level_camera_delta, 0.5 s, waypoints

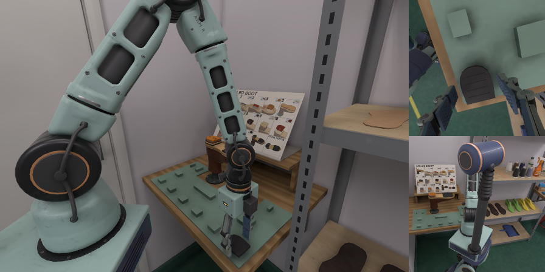R 79 458 406, 1 100 0, 78 -1 63, 72. Base. Camera 1284, -1 32 95, 100 4 0

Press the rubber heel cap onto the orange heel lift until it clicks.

R500500500500500500472
